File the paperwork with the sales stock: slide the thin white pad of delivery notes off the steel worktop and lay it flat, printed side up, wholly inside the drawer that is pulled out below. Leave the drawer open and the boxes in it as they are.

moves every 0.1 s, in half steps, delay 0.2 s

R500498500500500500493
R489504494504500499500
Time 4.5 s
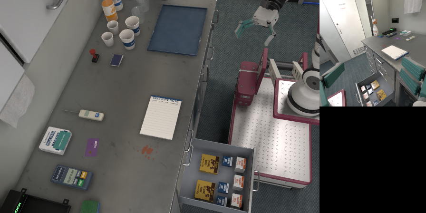C559 R576713455440529425428520566120e623631441

R470512483511502498485
R448522469517504497500
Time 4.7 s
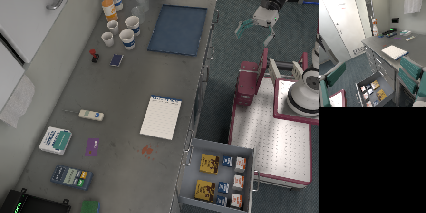C559 R576713455440529426428520566113e623631441

R430530458523504498483
R418536454527504496500
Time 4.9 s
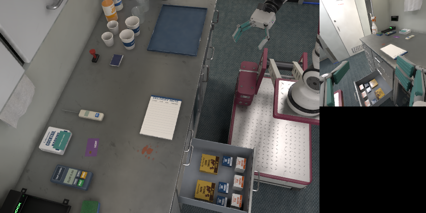C559 R571715453440534428428518568101e623630439

R415538452529506495483
R411538451531506495500
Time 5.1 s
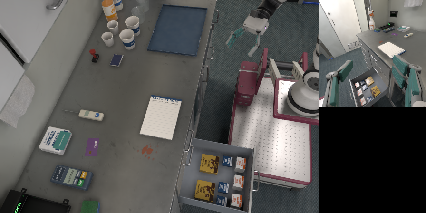C559 R563719448440541431429512570087e623629435

R413538451531506495483
R413538451531506495500
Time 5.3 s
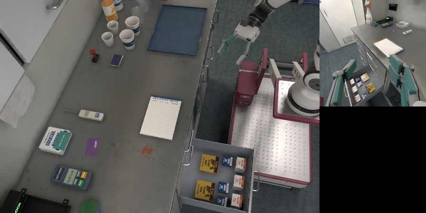C559 R553723442439549437431506572074e623629432

R413538451531506497483
R411538451531506497500
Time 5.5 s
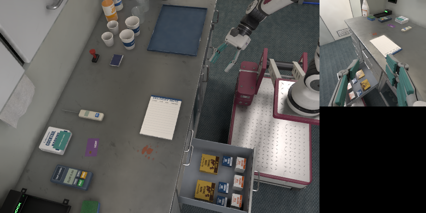C559 R540729436440559446432498573060e621628427

R411538451531506495484
R411536451531506495500
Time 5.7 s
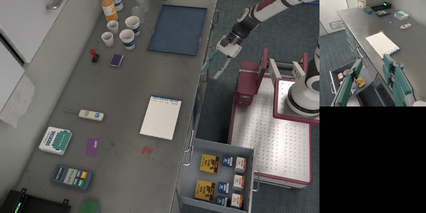C559 R533733432440564452433492574046e619628426

R411538451531506497484
R411538451531506497500
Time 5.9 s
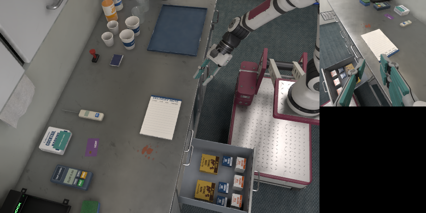C559 R520738425441572463434484573033e612630423

R413536451531506497486
R413536451529506497500
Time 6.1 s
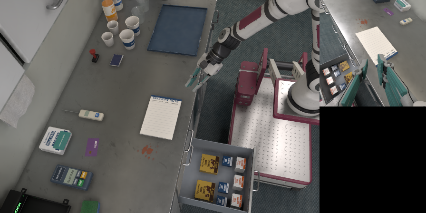C559 R513742421441575470435478573020e609631422

R412536453527506496490
R420538457525506498500e428542430
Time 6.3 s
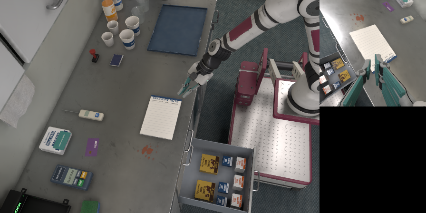C559 R503746415443579480436471571007e602634418

R428542458520504499500
R439546466512502500500
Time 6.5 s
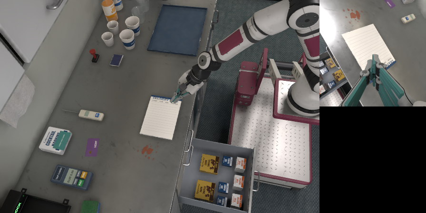C559 R492752409444582491437465569000e590640408

R450550470
R463546480
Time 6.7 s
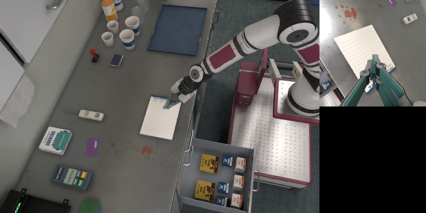C559 R486756406444583495437462567000e586643403

R474538486
R483524491502500500500
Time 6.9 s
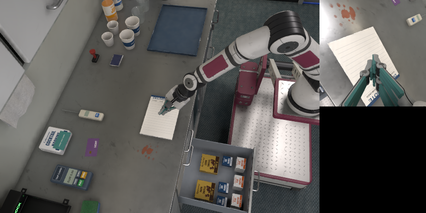C559 R481762403445583496437461567000e580648399

hold
R500496500500500502500
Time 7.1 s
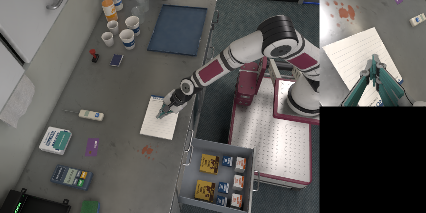C559 R479766402445583496437461567000e576652399

hold
hold
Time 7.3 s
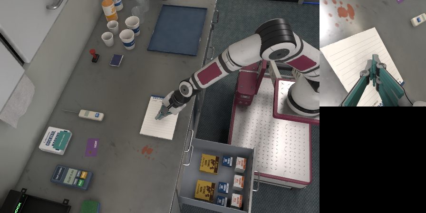C559 R478767401444583497437460567000e575653397

hold
hold
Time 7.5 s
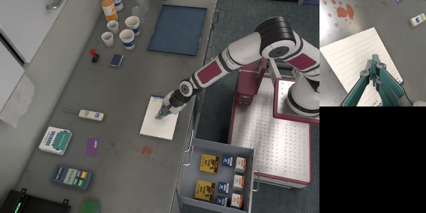C559 R478767401444583497437460567000e575653399

hold
R504494501
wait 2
R502496502
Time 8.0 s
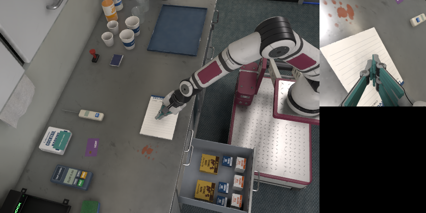C559 R478766401444583497437460567000e575652399

hold
hold
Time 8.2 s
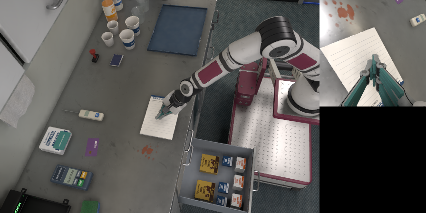C559 R478766401444583497437460567000e575652399

R502500500
R500504500
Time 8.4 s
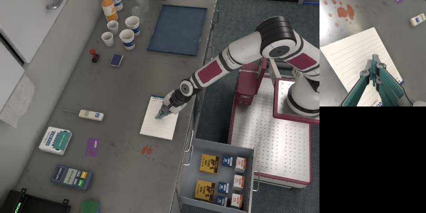C559 R478766402444583497437460567000e575652399

R500508502
R500508500
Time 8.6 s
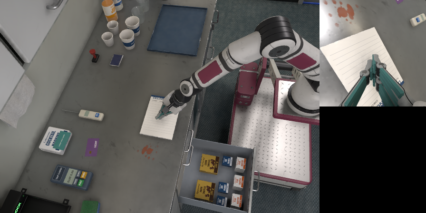C559 R478767402444583497437460567000e575652399

R500506500
R498506502
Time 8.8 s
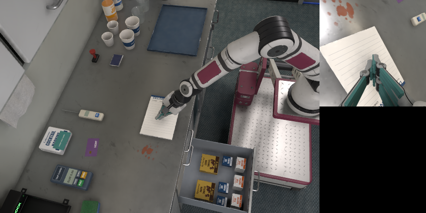C559 R478768401444583497437460567000e573653401

R500508500
R502508500
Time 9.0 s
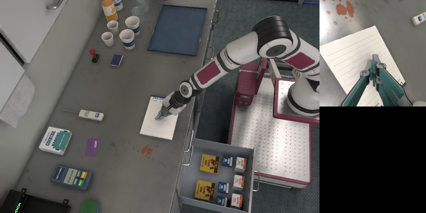C559 R478769402444583497437460567000e573654401

R502496500
hold
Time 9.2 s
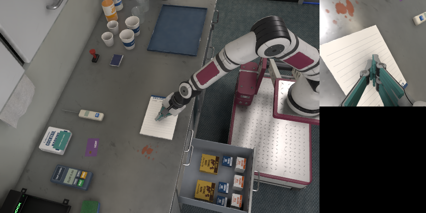C559 R477770401444583497437460567000e572654402

hold
hold
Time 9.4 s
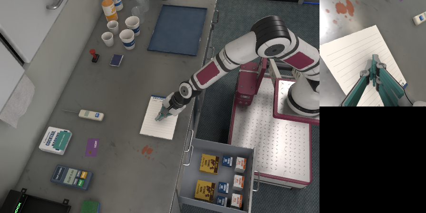C559 R478770401444583497437460567000e572654402

R502496502
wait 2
R502498500
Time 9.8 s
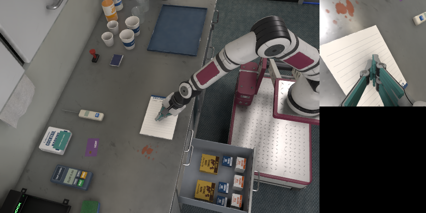C559 R478770402444583497437460567000e572654402

R502500500
R509500495
R518500487
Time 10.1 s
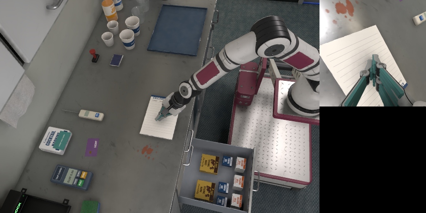C559 R477770402444583497437460567000e572654402

R530500475
R543500462
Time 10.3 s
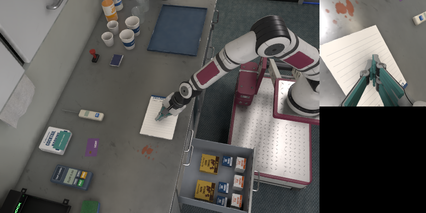C559 R478770401444583497437460567000e573653403

R557500450
R564500444
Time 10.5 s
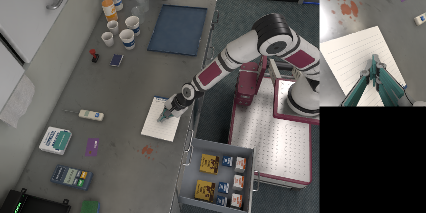C559 R481770399444583497438460567000e574653403

R562500445
R557500449
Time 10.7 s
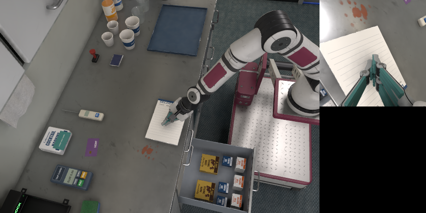C559 R488770392444583497438460567000e577649404

R547500459
R535500469
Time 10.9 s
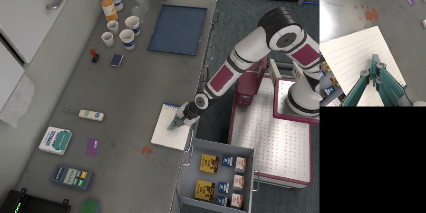C559 R493770388444583497438460567000e578648404

R521500483
R511500492
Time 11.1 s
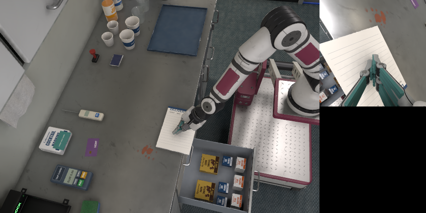C559 R498770383444583497438460567000e580647403

hold
hold
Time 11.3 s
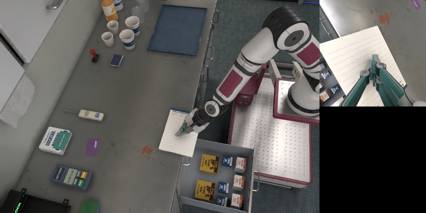C559 R500770381444583497438460567000e581647402

R502498500
R509480497502500500500
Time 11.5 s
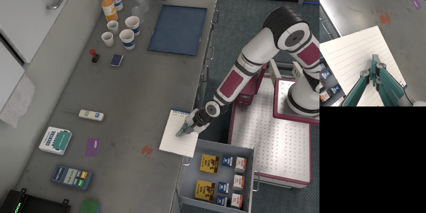C559 R500770380444583497438460567000e581646402

R519464497504500503510
R531470497512498514509
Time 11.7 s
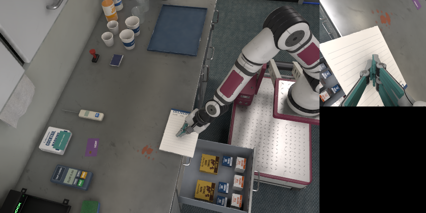C559 R501770381444583497438460567000e583646401

R539486496522498524517
R546494493530498529500
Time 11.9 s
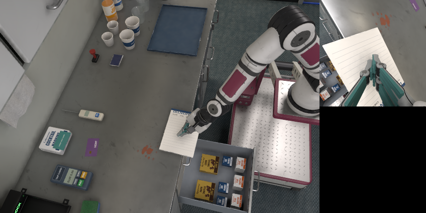C559 R502767380443582498438459566000e585644400

R552494492531498533515
R554496493533498536500
